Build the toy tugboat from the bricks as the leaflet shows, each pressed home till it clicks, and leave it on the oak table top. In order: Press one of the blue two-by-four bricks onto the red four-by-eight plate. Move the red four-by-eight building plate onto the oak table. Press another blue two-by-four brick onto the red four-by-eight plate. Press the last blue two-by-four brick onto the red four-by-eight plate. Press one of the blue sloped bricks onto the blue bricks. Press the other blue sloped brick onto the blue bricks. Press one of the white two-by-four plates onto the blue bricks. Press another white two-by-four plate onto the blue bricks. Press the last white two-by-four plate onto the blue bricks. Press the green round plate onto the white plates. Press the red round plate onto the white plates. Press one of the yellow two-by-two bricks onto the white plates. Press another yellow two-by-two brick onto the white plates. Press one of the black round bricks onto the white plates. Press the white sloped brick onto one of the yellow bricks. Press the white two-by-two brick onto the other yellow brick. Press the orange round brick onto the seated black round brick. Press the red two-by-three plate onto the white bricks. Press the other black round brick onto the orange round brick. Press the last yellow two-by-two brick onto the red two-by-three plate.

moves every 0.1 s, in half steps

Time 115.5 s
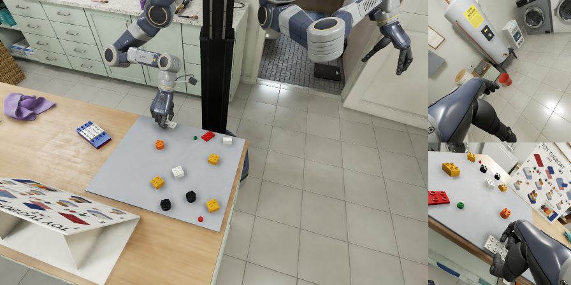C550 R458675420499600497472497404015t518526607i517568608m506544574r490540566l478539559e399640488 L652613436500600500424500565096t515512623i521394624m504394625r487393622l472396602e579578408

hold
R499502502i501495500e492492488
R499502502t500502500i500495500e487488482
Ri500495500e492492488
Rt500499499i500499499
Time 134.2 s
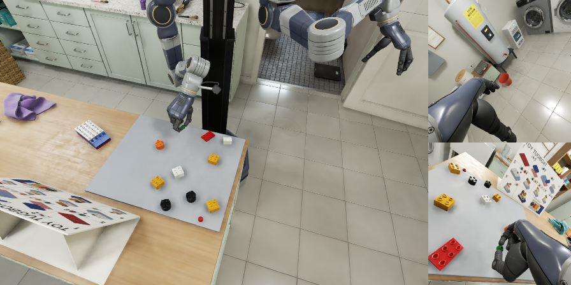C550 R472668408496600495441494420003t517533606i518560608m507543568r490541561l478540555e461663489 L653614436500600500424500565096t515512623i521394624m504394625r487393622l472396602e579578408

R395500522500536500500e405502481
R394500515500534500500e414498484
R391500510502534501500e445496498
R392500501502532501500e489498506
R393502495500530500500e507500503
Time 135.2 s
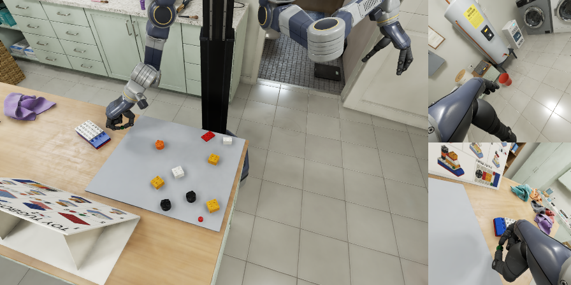C550 R414668405495600499406494466003t517533606i518560608m507543568r490541561l478540555e430660480 L652613436500600500424500565096t515512623i521394624m504394625r487393622l472396602e579578408

R399498472499524502500e442474467
R406498470499522502500e450474468
R416500472497518501500e456474468
R436504477497514501500
R456506485499510502500t501501500i501497498
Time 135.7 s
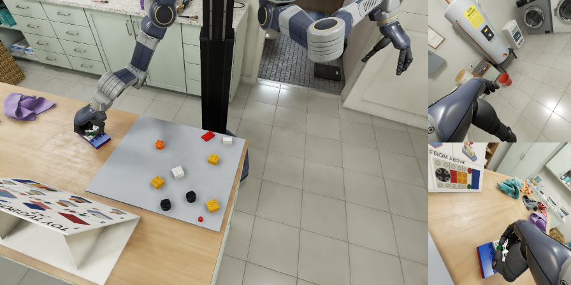C550 R390668396494600499401494485003t517533606i518560608m507543568r490541561l478540555e417653472 L652613436500600500424500565096t515512623i521394624m504394625r487393622l472396602e580578408

R477504493
hold
hold
R501500503
hold
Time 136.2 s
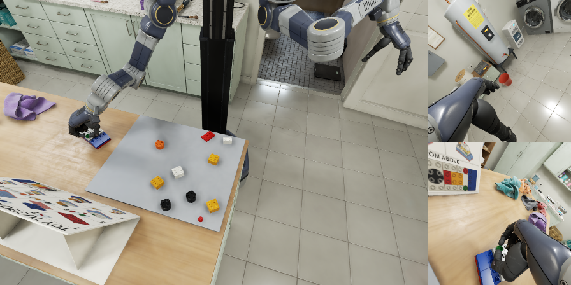C550 R387669395493600500401493487004t518533607i519559608m507543568r490541561l478540555e416653471 L652613436500600500424500565096t515512623i521394624m504394625r487393622l472396602e580578408

hold
R501500503
hold
R501500503
hold
hold
R502500501
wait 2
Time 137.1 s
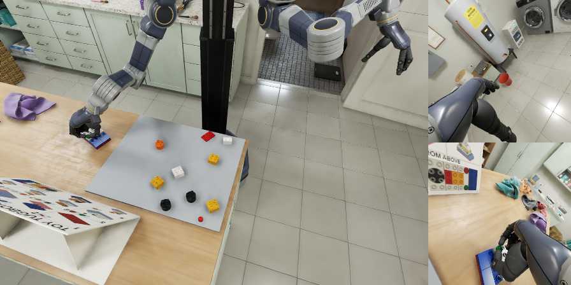C550 R388669395493600500401493487004t518533607i519559608m507543568r490541561l478540555e416653471 L652613436500600500424500565096t515512623i521394624m504394625r487393622l472396602e580578408

hold
R501500503
R499502502
R499502502
R499502502
R501502503
R501502503
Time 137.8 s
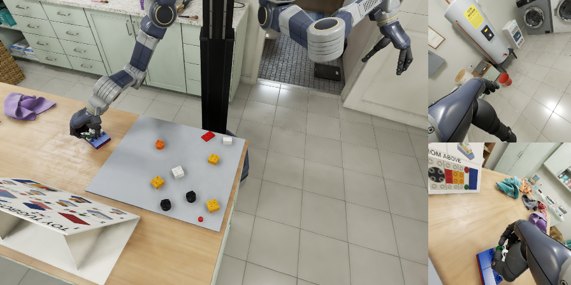C550 R388670395493600499401493487004t518533607i519559607m507543568r490541561l478540555e417653471 L652613436500600500424500565096t515512623i521394624m504394625r487393622l472396602e580578408

hold
R499502502
hold
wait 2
Rt500501499i500499500
R499500502t500501500i500499500
